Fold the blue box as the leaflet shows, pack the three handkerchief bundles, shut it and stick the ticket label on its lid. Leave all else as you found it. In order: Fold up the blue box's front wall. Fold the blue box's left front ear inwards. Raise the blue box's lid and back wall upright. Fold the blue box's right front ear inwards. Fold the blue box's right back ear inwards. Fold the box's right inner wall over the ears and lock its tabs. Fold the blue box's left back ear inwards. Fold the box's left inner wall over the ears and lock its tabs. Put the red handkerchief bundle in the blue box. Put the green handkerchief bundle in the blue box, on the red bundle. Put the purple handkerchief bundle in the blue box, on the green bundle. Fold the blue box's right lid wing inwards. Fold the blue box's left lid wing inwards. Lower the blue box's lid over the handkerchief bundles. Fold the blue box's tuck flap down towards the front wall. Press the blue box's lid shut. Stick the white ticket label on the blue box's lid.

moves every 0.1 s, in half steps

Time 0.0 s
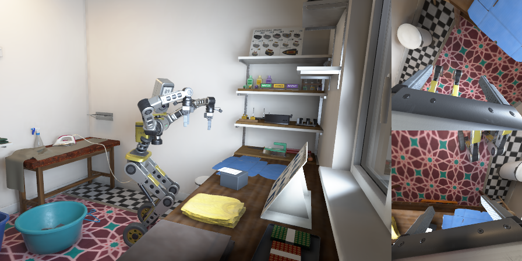C509 R487560665499600500510500599110e424529641 L531575737500600500490500400110e495533799

hold
R500494500 L500494500
R500482500e500482500 L500482500e500482500
R500466500e500464500 L500464500e500464500
R500454500e501456502 L500452500e499456498
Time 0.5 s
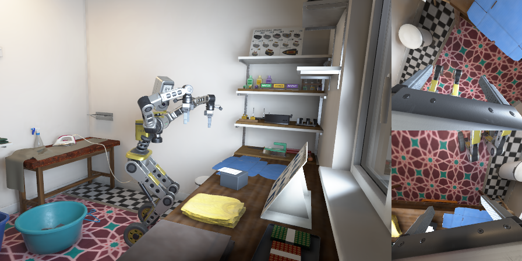C509 R487554665499600500510500599110e424525641 L531569738500600500490500400110e495529799

R500450500e502456504 L500450500e498458496
R500456500e501458502 L500458500e499460498
R500462500e500462500 L500464500e500462500
R500466500e499464498 L500466500e501464502
R500474500e500468496 L500474500e504464503
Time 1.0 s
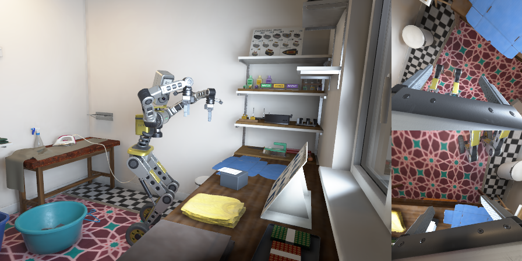C509 R487543665499600500510500599110e424514642 L531558737500600500490500400110e495518799

Re500482496 L500488500e504478503
hold
hold
hold
hold
